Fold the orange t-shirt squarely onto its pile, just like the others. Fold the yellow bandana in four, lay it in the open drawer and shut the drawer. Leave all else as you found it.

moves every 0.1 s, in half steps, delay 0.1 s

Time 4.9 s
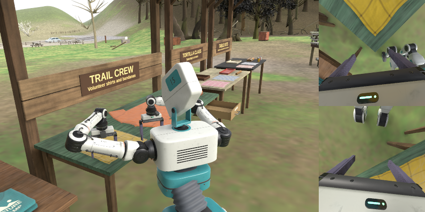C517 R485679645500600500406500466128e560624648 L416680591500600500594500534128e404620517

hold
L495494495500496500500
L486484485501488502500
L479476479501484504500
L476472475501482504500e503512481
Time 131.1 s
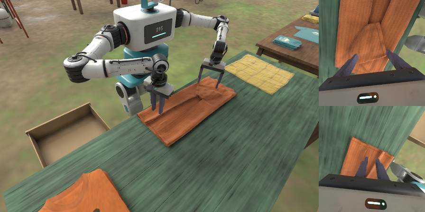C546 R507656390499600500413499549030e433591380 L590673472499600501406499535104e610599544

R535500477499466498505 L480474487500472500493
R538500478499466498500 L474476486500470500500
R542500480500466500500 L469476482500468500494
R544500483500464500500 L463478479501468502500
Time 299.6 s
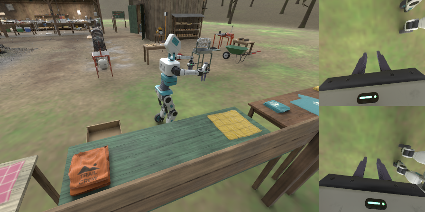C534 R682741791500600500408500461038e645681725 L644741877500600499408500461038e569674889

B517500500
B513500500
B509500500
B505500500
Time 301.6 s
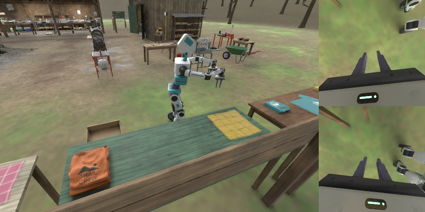C534 R724741725501600500401501510038e660681685 L732741819500600499401500510038e672674865

B548496421
B549496419
L500500497 B549496418
B550496417
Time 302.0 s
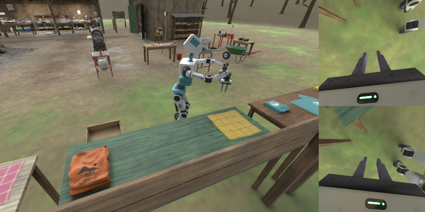C534 R727741686500600500406500535038e656681663 L759741775499600499406500535038e713674834

B550496418
B549497418
B549497419
B548496420
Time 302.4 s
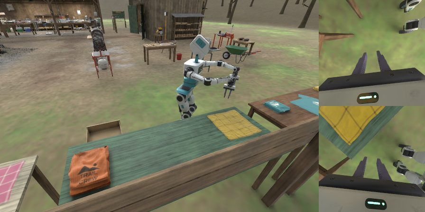C534 R721741647500600500418501557038e646681643 L775741725499600500418500557038e745674794

B547496422
B545497425
B543497428
B541497432
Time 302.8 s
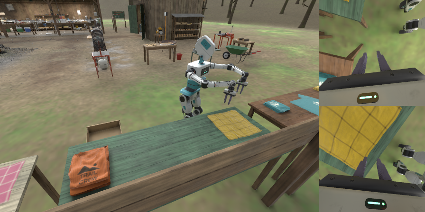C534 R707741613500600500434500575038e633681628 L777741677499600500434500575038e764674751

B539498436
B537498440
L502500501 B534498444
B530499449
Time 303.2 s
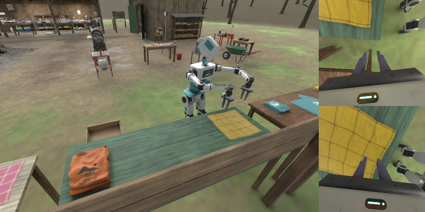C534 R690741589500600500449500586038e621681617 L771741638499600500449500586038e772674714

B527499455
R502498501 L500498503500500500500 B524499461
R502500501 B520500467
R502500501 B516500473
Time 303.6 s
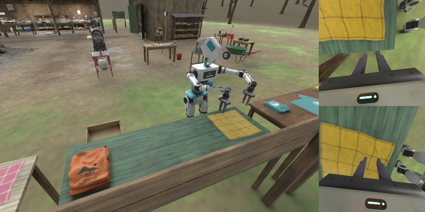C534 R677741575500600500460500592038e611681612 L763741614499600500460499592038e774674688

R500498503500500500500 L500500503 B512500479
R502498501 B509500486
L503500502 B505500492
B504500498
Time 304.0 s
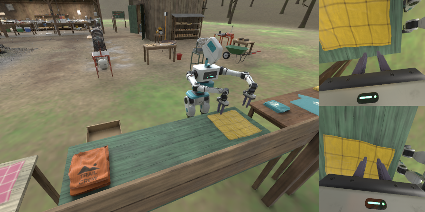C534 R672741571500600500465500594038e608681610 L760741605500600500465500594038e774674679

B512500500
B526500501
B540500500
B550500500
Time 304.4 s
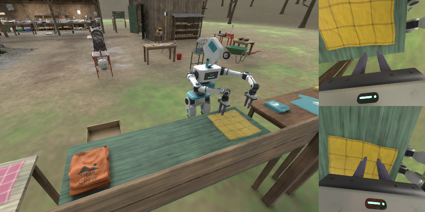C534 R676741561500600499464501593038e612681600 L764741596500600500464500593038e778674670

B556500500
B558500500
B557500500
B551500500
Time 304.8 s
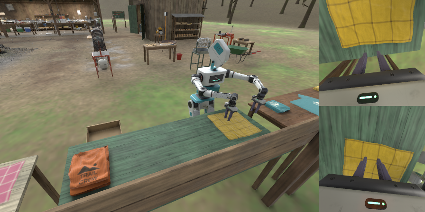C534 R685741537500600500464500593038e621681577 L773741572499600500464500593038e787674646

B541500500
B529500500
B516500500
R500498503
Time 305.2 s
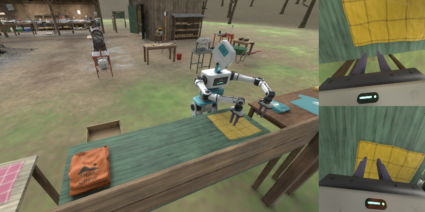C534 R690741524500600500464500593038e626681563 L778741559499600500465499593038e792674633

hold
hold
hold
hold
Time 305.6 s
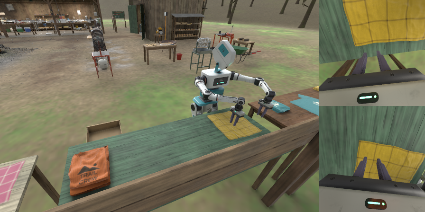C534 R690741525500600500464500593038e626681564 L777741559499600500465500593038e791674633

hold
hold
B504500500
B515500500
B527500500
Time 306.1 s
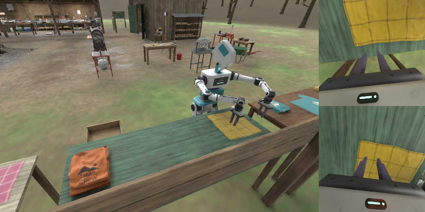C534 R690741524500600499464501593038e627681561 L778741558500600500465500593038e792674631

B529500500
B520500500
hold
hold
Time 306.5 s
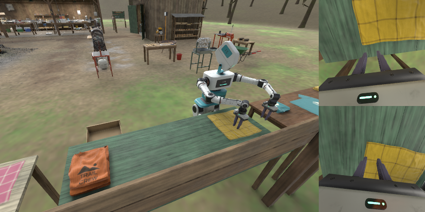C534 R694741513500600500465500593038e630681553 L782742548499600501464499593038e796674622

hold
hold
hold
hold
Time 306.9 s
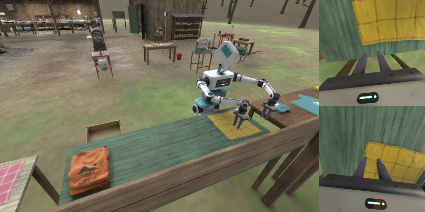C534 R694741514500600500464500593038e630681554 L781741549499600500465500593038e795674623

hold
R497510498 L498510496
R494524495 L494524491
R487544491500502500500 L490544483500502500500
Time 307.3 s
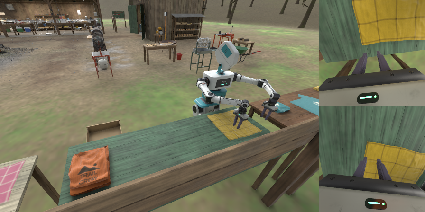C534 R693742514500600500464500593038e629682554 L781743548499600500465500593038e795675622

R483560485500504500500 L487560478
R482568484 L483568473500504500500
R479570485500502500500 L484568471
R479568485500504500500 L485566474498502499500
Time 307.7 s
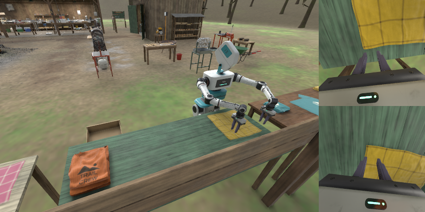C534 R689756511500600500466500594038e628689554 L778756543499600501467499594038e789682616

R483564485 L485562474498502499500
R488548489 L489548482498502499500
R492530494 L493530490
R497516498 L498516493
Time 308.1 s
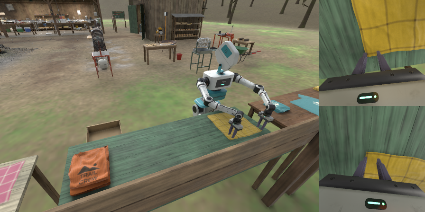C534 R686768508500600500468500595038e628694555 L775768539500600500468500595038e783688612

R498512499500502500500 L500512497
R500512500 L500510500
R500510500 L500510500
R500508500 L500510500
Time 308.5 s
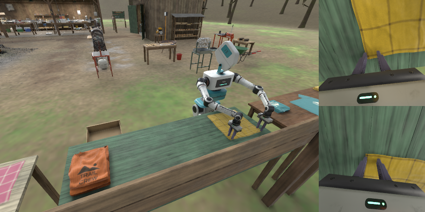C534 R686771508500600500469500595038e628695556 L775771538500600500468500595038e782689612

R500510500 L500510500e498500499
R500510500 L500510500e498496499
R500510500 L500508500
L500504500
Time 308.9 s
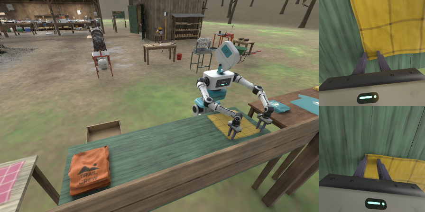C534 R686773508500600500469500595038e628696556 L775773538500600500468500595038e781689611

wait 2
R500504500 L500502500
R500506500 L500504500
hold
L501506498
hold
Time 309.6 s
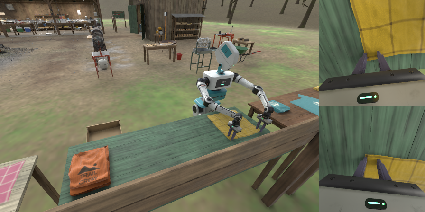C534 R686773508500600500469500595038e629696556 L775773538500600500468500595038e781690611

R500508500
R499508502500500500494 L500506500500502500493
R499508504 L500506503
R498508506502500501490 L499506504500500500490
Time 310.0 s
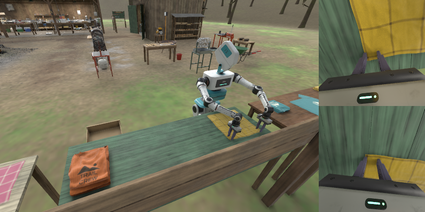C534 R686773508500600499468501595038e628696556 L775773538500600500469500595037e781690611

R497508508 L498506506
R497508508500500500490 L498506506500500500494
R497508508500500500495 L498506506
R497508508503500500490 L498508506500500500496
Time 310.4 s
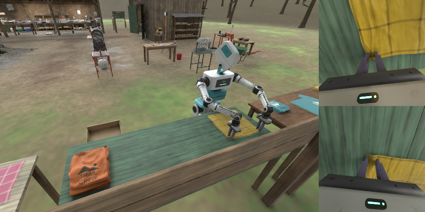C534 R685773509500600499468501595023e627697556 L774773539500600500469500595022e783690612

R497508508 L500508507
R498508506500500500496 L500508507500500500495
R497508508 L500508507
R497508508502500501496 L500508507503500500496
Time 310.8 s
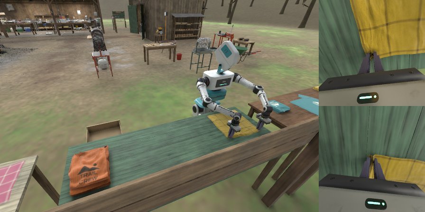C534 R685773510500600499468501595014e625697556 L774773540500600499469501595013e784689613

R495508506 L498508509
R496508505502500501497 L500508507500500500497
R495508506 L500508507
R496508505500500500495 L500508507502500501495
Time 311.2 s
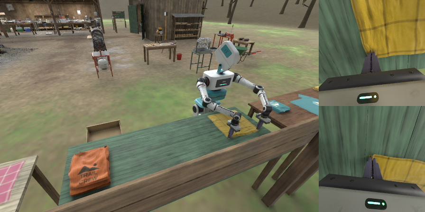C534 R685773511500600500468500595003e625697556 L773773541500600499469501595003e785689614

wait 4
R498510503
hold
hold
R496502505 L502500504501498498500
R496492505 L501490506
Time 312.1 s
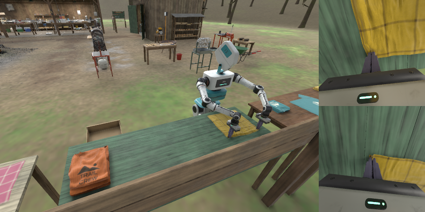C534 R685773512500600499468501595002e624697556 L773773542500600499469500595001e786689615

R495474506498500499500 L500472507497500498500
R496456509496500499500 L497456510495500496500
R495452514496500499500 L497452515494500498500
R494456515494500498500 L497454515494500498500
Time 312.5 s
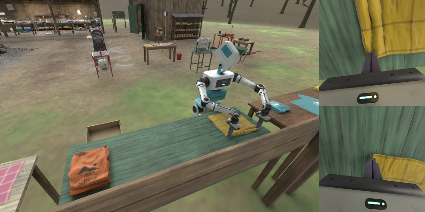C534 R684766514501600497468503595002e619694555 L773766544502600497468504595001e791685619

R494458518492500497500 L496458519492500497500
R493458520490500497500 L495458521491500496500
R492460524488500496500 L494462525488500496500
R492464528488500496500 L494464528488500496500e532474538
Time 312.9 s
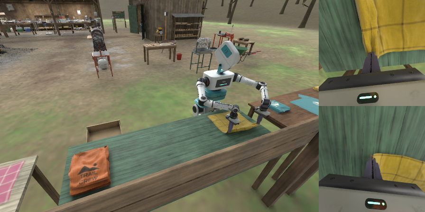C534 R683757518504599490469511594002e610692556 L772757548504599489468511594001e798681626

R490464530488500496500e465484504 L492464531488500496500
R492466531488500496500 L492466531488500496500
R494476525490500497500 L494476525490500497500
R495488516 L495488516494500498500
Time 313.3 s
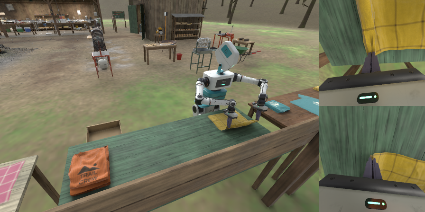C534 R681749525507598480469522593002e603689557 L770749555507598479469522592001e803676634

R498496506498500499500 L498494506
hold
R500500500
hold
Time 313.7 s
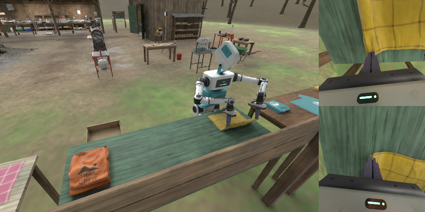C534 R681748526508597478469523592002e602689557 L770748556508597478469524592001e804676635

B499500500
B492500500
B479500500
B465500500
B454500500
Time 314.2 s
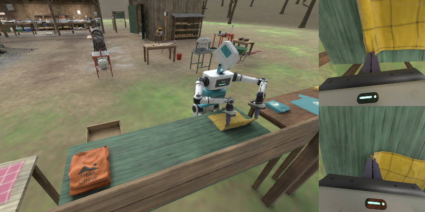C534 R679749531508597479469523592002e599689565 L768748561508597478469523592001e801676643

B446500500
B442500501
B443500501
B448500500
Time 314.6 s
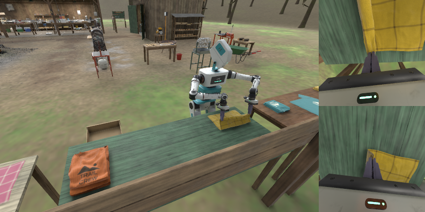C534 R670748554508597478469523592002e591689588 L759748585508597478469524592001e792676666

B457500500
B469500500
B483500500
hold
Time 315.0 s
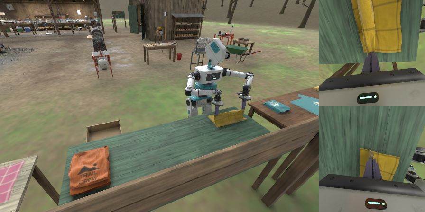C534 R664748571508597478469524592002e585689602 L753748601508597477469524592001e787676680

hold
hold
hold
hold
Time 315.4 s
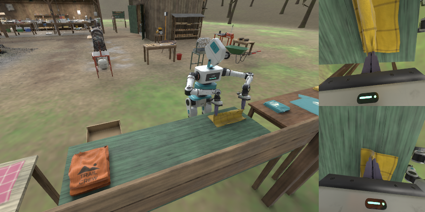C534 R664748571508597478469523592002e586689602 L753748601508597478469523592001e787676680

hold
hold
R500502503496500499500 L499502502496500499500
R500504503492500497500 L500504503492500497500
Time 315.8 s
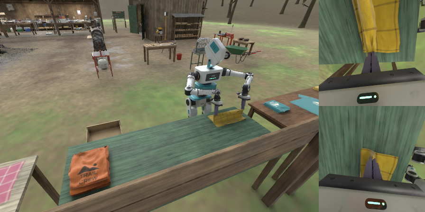C534 R664748571508597477469524592002e585689602 L753748601508597477469525592001e787676680

R501508506484500495500 L502508507485500494500
R501510508476500492500 L501510508476500492500
R502512511472500492500 L500512510472500492500
R500514510472500492500 L499514512473500490500
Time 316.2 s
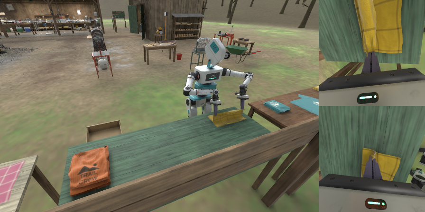C534 R664750573513591461471541587002e581692604 L753750603513591461471541586001e791678687

R500514510474500491500 L499516512474500491500
R501514513474500491500 L499516512474500491500
R499516514474500491500 L498514513474502491500
R499516514474500491500 L498514513474502491500
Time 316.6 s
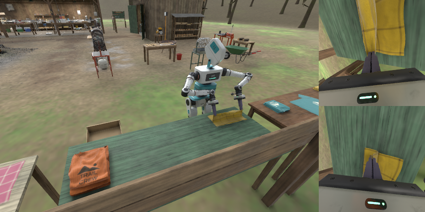C534 R664754576519581444474559577002e577697607 L752754606519581444475559576001e793683694

R499516514474500491500 L498516513476500492500
R498516516476500492500 L498518513476500492500
R497518518479500495500 L497518518479500492500
R499520519481500496500 L497518518480500493500
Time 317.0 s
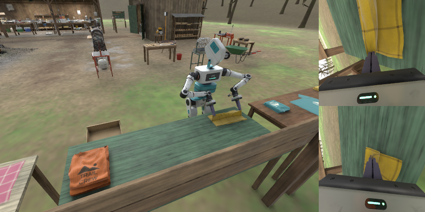C534 R664757579523568431478573565002e575703610 L752758609523568431478573565001e794690699

R499520519482500494500 L497520518482500494500
R496522519485500494500 L496522519484500495500
R493524522486500495500 L493524522486500495500e497524510
R493526522488500496500e505524511 L495526524488500496500e495522506
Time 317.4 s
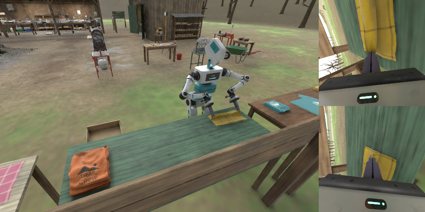C534 R663762584526558423482581555002e575710613 L751762614526558423481581555001e793696703

R493528522488500496500e507524510 L495528524488500496500
R495528524488500496500 L493528522489500495500
R496520519491500498500 L494520518491500496500
R496512512494500498500 L497512510494500498500
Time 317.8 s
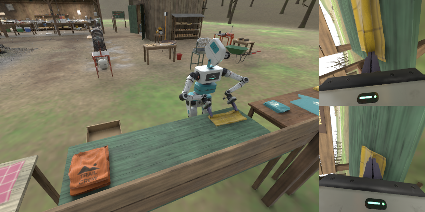C534 R662768589527551418484586548002e576715615 L749768618527551418484586548001e792702704

hold
hold
L500500500
hold
hold
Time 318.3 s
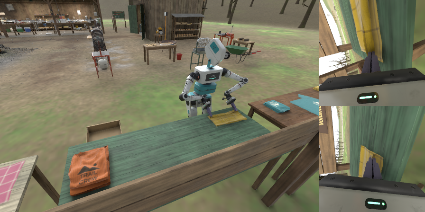C534 R662769589528550418484587547002e576716616 L749769619527550418484587547001e792702704

hold
R500500497
L501498498
R500500497
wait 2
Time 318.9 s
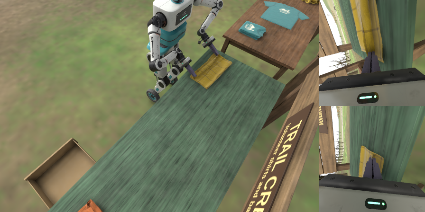C559 R586784497564550442463587534002e498732478 L648784565564550442463587534001e643718661

hold
hold
R500500500500500500511 L500500500500500500511
hold
R500498500
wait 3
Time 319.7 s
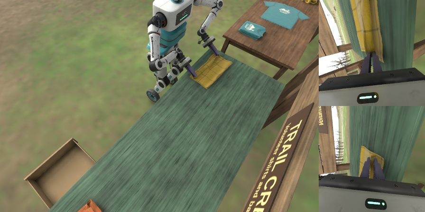C559 R586784497564550442463587534013e498731478 L648784565564550442463587534012e643718661

hold
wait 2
R497502503501500502500 L497500503
R493502508502500504500 L494500507501500502500
R486500513504500505500 L488498512504500505500
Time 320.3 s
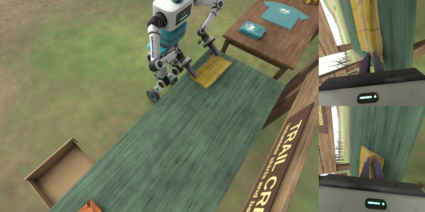C559 R585784497564551442462586534013e498732478 L647784566564550442463586534012e643718662

R481498517505500506500 L482498515507500506500
R481498517506500508500 L481498517508500507500
R481498517509500509500 L480498518507500510500
R480498518509500509500 L480498518509500509500
